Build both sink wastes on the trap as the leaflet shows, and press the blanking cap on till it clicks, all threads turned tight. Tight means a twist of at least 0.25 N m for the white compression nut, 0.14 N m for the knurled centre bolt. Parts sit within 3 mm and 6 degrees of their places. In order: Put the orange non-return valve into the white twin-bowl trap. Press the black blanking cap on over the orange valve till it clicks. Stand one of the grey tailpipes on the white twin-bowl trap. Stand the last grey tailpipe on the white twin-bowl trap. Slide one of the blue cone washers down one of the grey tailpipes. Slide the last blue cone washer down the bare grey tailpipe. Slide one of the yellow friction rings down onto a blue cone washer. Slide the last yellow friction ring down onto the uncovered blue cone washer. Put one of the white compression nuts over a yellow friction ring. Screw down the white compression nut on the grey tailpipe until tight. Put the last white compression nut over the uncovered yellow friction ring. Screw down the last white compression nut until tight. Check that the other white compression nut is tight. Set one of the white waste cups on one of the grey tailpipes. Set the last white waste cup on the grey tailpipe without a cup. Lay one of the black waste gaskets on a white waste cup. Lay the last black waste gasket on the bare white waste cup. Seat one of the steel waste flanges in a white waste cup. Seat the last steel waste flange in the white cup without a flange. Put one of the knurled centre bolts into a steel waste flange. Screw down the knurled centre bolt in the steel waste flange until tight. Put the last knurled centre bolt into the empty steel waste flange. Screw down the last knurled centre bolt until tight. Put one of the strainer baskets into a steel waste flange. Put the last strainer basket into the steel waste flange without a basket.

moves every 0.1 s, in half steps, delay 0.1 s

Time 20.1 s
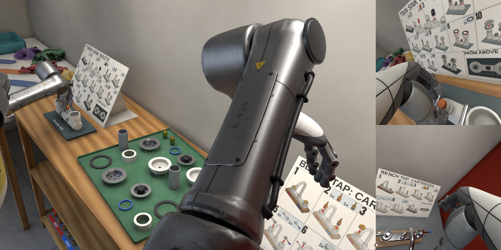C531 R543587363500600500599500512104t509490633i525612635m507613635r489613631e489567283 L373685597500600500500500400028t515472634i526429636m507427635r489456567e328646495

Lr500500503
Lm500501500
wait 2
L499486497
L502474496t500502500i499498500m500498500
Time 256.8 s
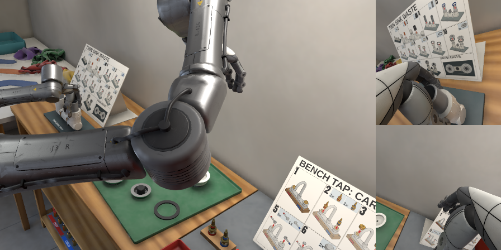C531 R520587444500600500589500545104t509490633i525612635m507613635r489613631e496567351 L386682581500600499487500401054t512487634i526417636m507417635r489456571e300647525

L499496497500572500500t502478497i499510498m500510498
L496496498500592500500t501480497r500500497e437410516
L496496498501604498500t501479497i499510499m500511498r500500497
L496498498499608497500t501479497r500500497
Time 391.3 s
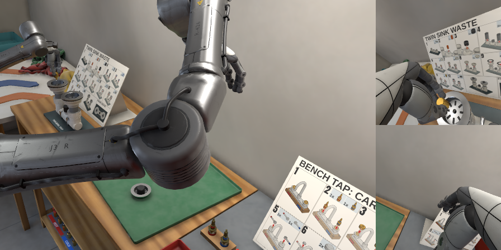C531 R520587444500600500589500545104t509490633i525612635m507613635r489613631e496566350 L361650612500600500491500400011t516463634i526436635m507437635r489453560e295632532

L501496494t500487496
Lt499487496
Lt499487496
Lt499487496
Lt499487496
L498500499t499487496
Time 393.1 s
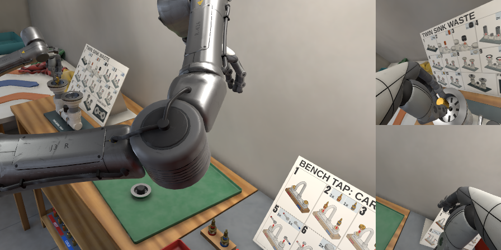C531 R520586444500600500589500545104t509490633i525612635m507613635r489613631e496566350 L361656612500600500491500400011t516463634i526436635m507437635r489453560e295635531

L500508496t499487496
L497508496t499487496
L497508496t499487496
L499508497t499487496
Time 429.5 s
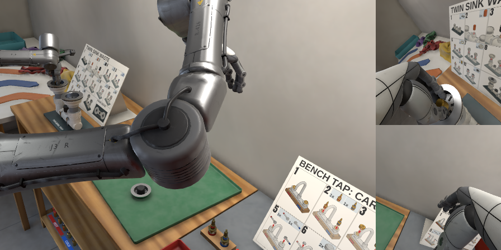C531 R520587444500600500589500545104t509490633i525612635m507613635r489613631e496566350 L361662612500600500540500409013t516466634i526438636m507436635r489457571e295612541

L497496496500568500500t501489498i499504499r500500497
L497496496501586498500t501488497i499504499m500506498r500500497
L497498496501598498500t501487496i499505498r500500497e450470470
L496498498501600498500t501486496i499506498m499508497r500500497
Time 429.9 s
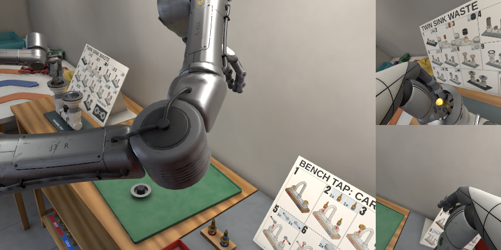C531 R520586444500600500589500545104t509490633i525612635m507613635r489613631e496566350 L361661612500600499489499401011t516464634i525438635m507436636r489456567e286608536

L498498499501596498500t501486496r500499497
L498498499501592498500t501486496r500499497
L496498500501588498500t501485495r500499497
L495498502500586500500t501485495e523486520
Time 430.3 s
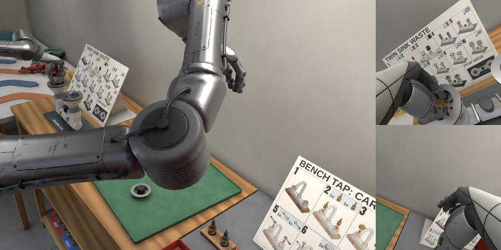C531 R520586444500600500589500545104t509490633i525612635m507613635r489613631e496566350 L361662612499600500428499430011t516464634i525438635m506436635r489455563e280598533

L496498503500588500500t501486496r500499498
L499498502498592499500t500486496
L499498502499596497500t500486496r499498499
L499498502499600497500t500486496
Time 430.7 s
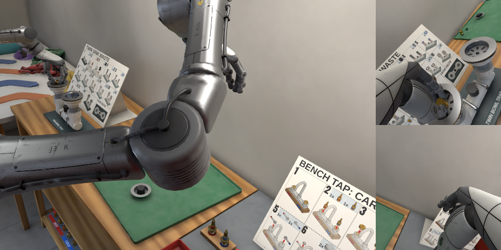C531 R520586444500600500589500545104t509490633i525612635m507613635r489613631e496566350 L361662612499600500401499487010t516464634i526438635m506436635r489454560e287599538

L500498500500600500500t500487496
L502496501499594502500t500487496i498507497m500508496
L503496499499582502500t500487496
L501496498499550502500t500487496
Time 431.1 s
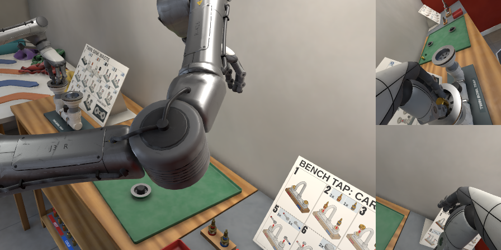C531 R520587444500600500589500545104t509490633i525612635m507613635r489613631e496566350 L361662612500600500415500553010t516463634i526437635m506437635r488453560e306606548

L501496498500520500500t500487496
Lt500487496
Lt499487496
Lt500490497i499506498m500506497
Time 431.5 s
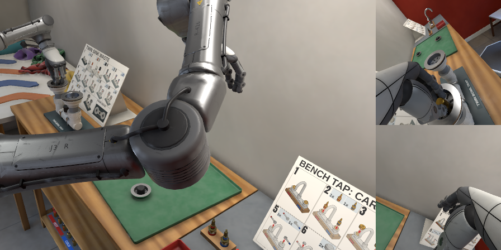C531 R520586444500600500589500545104t509490633i525612635m507613635r489613631e496566350 L361662612500600500424501565010t516463634i525437635m506437635r488453560e314606551

L501494498t500497499i500502499m500502499
L501492498500498500500t500501500i500499500m500499500
L501490498500494500500
L502490496500486500500t500501500i499499500m500499500
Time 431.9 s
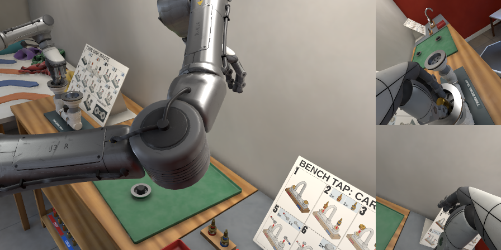C531 R520587444500600500589500545104t509490633i525612635m507613635r489613631e496566350 L361661612500600499424501565013t516465634i526435635m506436635r488453560e314606551

L500494496500462500500
L498496495500438500500t500502500i500498500m500497500
L496496495500420500500t499504500i500495500m500495500r500502503e412478461
L496496495501408498500r501503507
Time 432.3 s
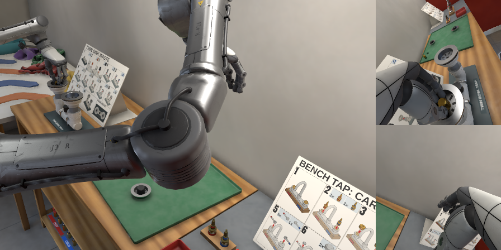C531 R520587444500600500589500545104t509490633i525612635m507613635r489613631e496566350 L361661612499600499407499537017t516467635i526433635m506434635r488453560e305605548

L498496495503402499500t500502500i500498500r501503507
L498496495503404499500r500501507
L500496496504408497500t500499500
L500498496502414496500r500500503
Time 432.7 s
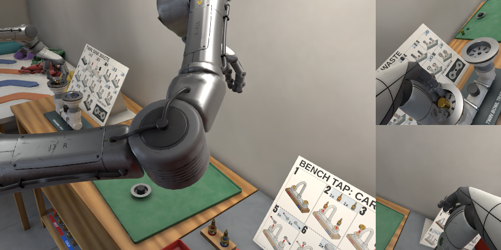C531 R520586444500600500589500545104t509490633i525612635m507613635r489613631e496566350 L360661612498600499405498469023t515470635i526430635m506430635r489456569e287596539

L501500494502416496500e473506478
L501500494501416498500e479564480
L502500496503412499500
L501500498503406499500
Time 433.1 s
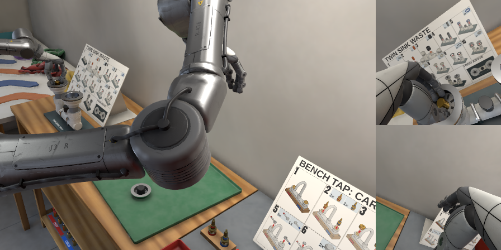C531 R520587444500600500589500545104t509490633i525612635m507613635r489613631e496566350 L361661612500600498440498420023t515469635i526430635m506430635r489456571e280596533

L501498498504402500500
L501498498504402502500
L501498498502410501500t501495500i500504500m500503500
L499500497502418501500t501494500i500505500m500505500
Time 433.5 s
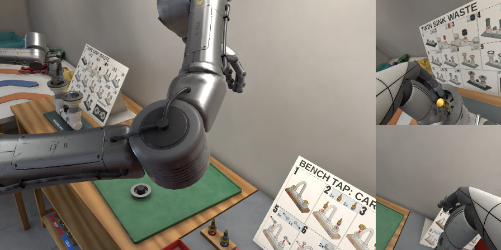C531 R520587444500600500589500545104t509490633i525612635m507613635r489613631e496566350 L361661612501600500504500400022t515469635i526430635m506430635r489456571e285605536

L496498498501436503500t501494500i500505500
L496498498501462503500t500499500i500505500m500505500
L498498499499484502500i500505500m500505500e520496513
Li500506500m500505500
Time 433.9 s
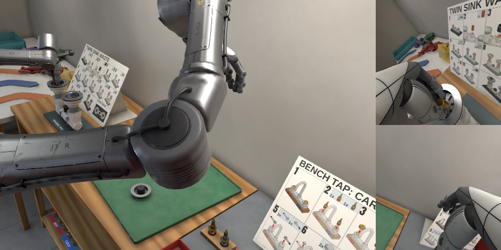C531 R520587444500600500589500545104t509490633i525612635m507613635r489613631e496566350 L361662612501600500541500409014t516466635i526437636m506436636r489456571e294609541

L497496496500504500500t500499499m500499500
L498496495502512501500t501490498i499502499m500502499
L500498496502526501500t502485496i499504498m500505497r500500497
L499498497500546500500t502483495i498506497m500507496
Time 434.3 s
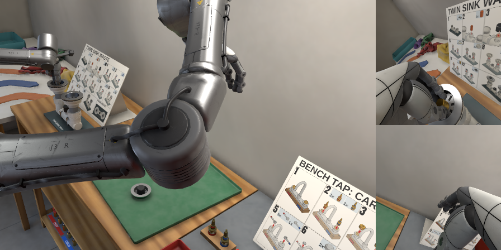C531 R520587444500600500589500545104t509490633i525612635m507613635r489613631e496566350 L361662612500600500537500407012t516465635i526438636m506436636r489456571e293608541

L497498496500568500500t501488497i499505498m500506498r500500497
L497498496500586500500t501487497i499505498m500506498r500500497
L497498496501596498500t501486496i499506497m500507497r500500497
L496498498499598497500t501485495i498507497r500500497e467456482
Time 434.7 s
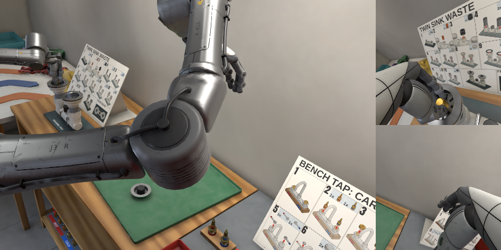C531 R520586444500600500589500545104t509490633i525612635m507613635r489613631e496566350 L361662612499600500485500401011t516464635i526438636m507437636r489456566e285605536

L498498499499596497500t501484495m499508496r500499497
L498498499501592498500t501485495r500499497
L498498499501586498500t501485495r500499497e515464515
L497498501500584500500t501485495i499508498r500499498
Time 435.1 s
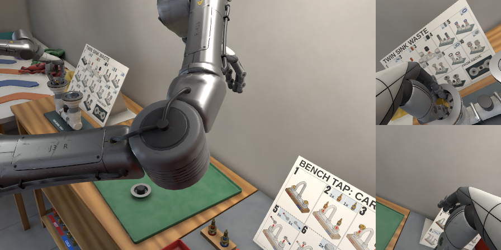C531 R520587444500600500589500545104t509490633i525612635m507613635r489613631e496566350 L361662612499600500426499433010t516464635i525438635m506437635r489455563e281595534

L497496501500586500500t501485495r500499498
L497496501499592497500t501485495r500499499
L500496500499598497500t501485495i498508497r500499499
L500496500498602499500t501485496
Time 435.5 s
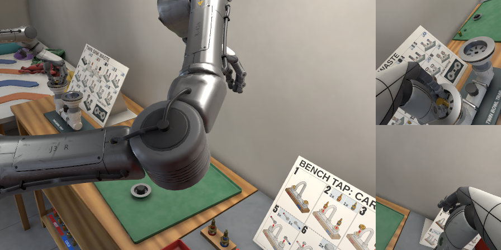C531 R520587444500600500589500545104t509490633i525612635m507613635r489613631e496566350 L361662612500600500401500490010t516464634i526438636m506437635r489454560e287599538

L500496500499600502500t501485496
L500496500499594502500t501486496
L501496498499584502500t501486496
L501496498499554502500t500486496i497510497
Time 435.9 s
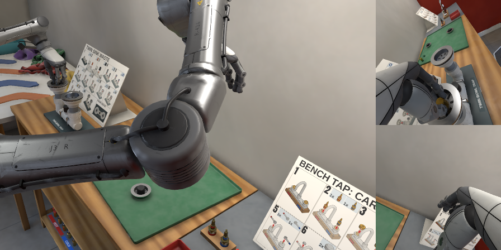C531 R520587444500600500589500545104t509490633i525612635m507613635r489613631e496566350 L361662612500600500417500556010t516463634i526437636m506437635r489454560e307605549

Lt500486496
Lt500486495
L499496497500500500500t500486495i498510496
Lt500486496
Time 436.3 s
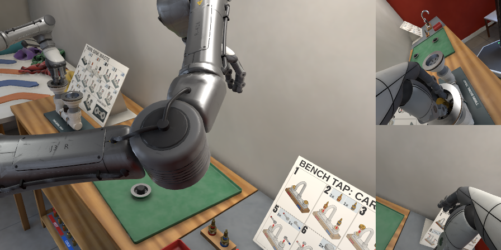C531 R520586444500600500589500545104t509490633i525612635m507613635r489613631e496566350 L361662612500600500427500569010t516463634i526437636m506437635r489454560e315606552

Lt500489497i498508497m500506498
L502494496t500496499i499503499m500502499
L501492498500498500500t500500499i500499500m500499500
L501492498500494500500t500501500i500499500
L502490496500488500500i499499500m500499500
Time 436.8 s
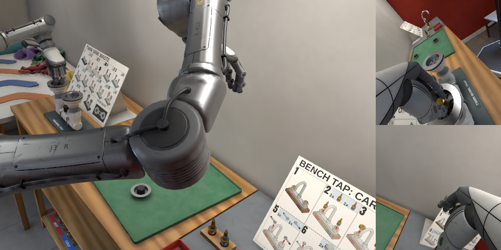C531 R520586444500600500589500545104t509490633i525612635m507613635r489613631e496566350 L361662612500600499427500568012t516464635i526436636m506436636r489454560e316606552

L500492496500466500500t500501500i499500500m500499500
L498494495500440500500t500502500i499498500m500497500
L496496495500414500500t499505499i500494499m500494500r500501503e404478459
L496496495501396498500i500493499m501496500r500502506
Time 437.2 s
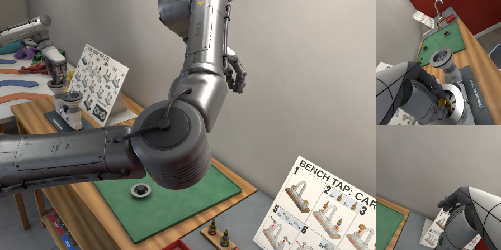C531 R520587444500600500589500545104t509490633i525612635m507613635r489613631e496566350 L361661613499600499413500549016t516466635i526434636m506434635r489454560e307605549

L497498494503392499500t500502500i500496499r500503507
L498498495503392499500i499500500r500502507
L500496496502402496500t500499500i500502500r500501505e447426468
L503498495502414496500t500499500e467444477
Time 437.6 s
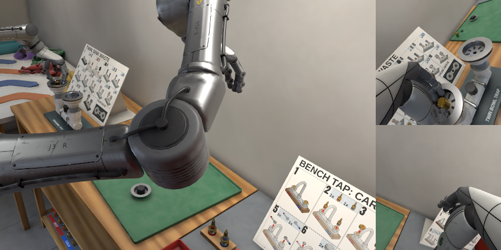C531 R520586444500600500589500545104t509490633i525612635m507613635r489613631e496566350 L360661613498600499403498475024t515470634i525428635m507430635r489457568e287595539

Re500500504 L504500493502420496500t500498500m500502500r500500502e474504481
L501502494502424496500t501495500i500504500m500505500e481546485
L499500497504428497500i500505500m500505500
L499500497503450499500t501495500i500505500m500505500
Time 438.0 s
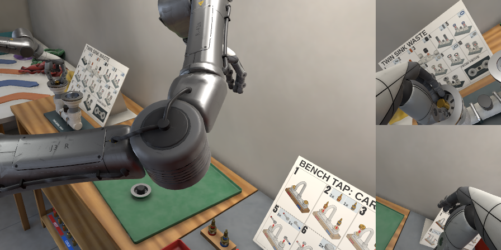C531 R520587444500600500589500545104t509490633i525612635m507613635r489613631e496566350 L361661612500600499434499425020t516467634i526431635m507432635r489457571e281592534

L499502497503474499500t500501500i500505500m500505500
Lt500501500i500505500m500505500
L499500497500500500500i500505500m500500499
L499498497500508500500t501493498i499502499m500503498
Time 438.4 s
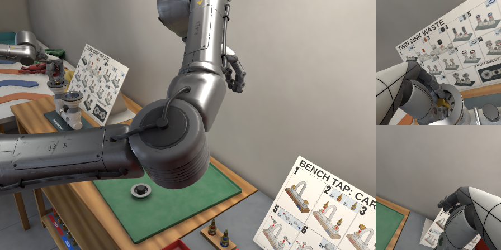C531 R520587444500600500589500545104t509490633i525612635m507613635r489613631e496566350 L361662612501600500453500412014t516467635i526437636m507437636r489457571e280597533

L497498496500518500500t502482495i499505498m500507497r500499498
L497498496500536500500t503475491i498508496m499511495r500500497
L497498496500554500500t502479493m499509496r500500497
L499498497500568500500t502481494r500500497
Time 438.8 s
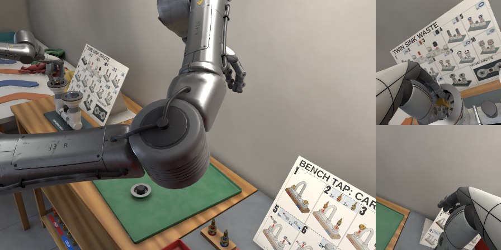C531 R520586444500600500589500545104t509490633i525612635m507613635r489613631e496566350 L361662612500600500441500419011t516465634i526438635m507438635r489456570e280595534

L498496499502574501500t502479493i498510496m500511495r500500497e525490521
L497496501502580501500t502477492i498511496m500512495r500500497e530548521
L497496501499592502500t502475491r500500497
L498498499497604501500t502476491i497512496m499512494r500499497
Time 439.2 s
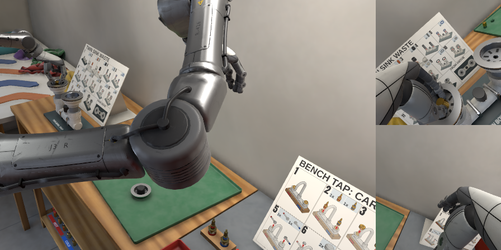C531 R520587444500600500589500545104t509490633i525612635m507613635r489613631e496566350 L361662612500600500409500459010t516464634i526438635m507438635r489456566e284594536

L501498498498612499500t502476491i497512495r500499497
L501496498498612499500t502477491m499513493r500499497
L501496498500602500500t502477491m500513494r500499498
L501496498499586502500t501477491e615510545
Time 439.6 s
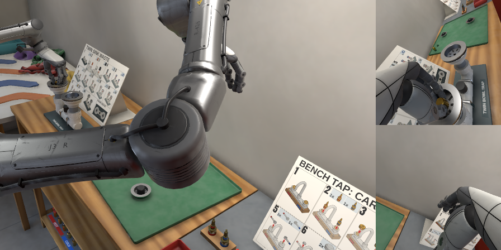C531 R520586444500600500589500545104t509490633i525612635m507613635r489613631e496566350 L361662612500600500406500534009t516463634i526437635m506438635r489455562e301604546

L501494498499552502500t501477491r500498499
Lt501477491
Lt501477491i497513495
Lt501477491
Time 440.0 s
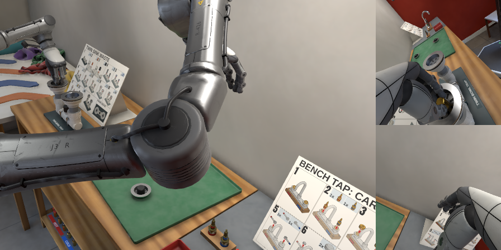C531 R520587444500600500589500545104t509490633i525612635m507613635r489613631e496566350 L361662612501600499427501569010t516463634i526437635m507438635r489453560e316605552

Lt501483494i498510496m500510495
Lt500494499i499503499m500503499
L499492497502498501500t500501500i500499500m500499500
L499490497502494501500
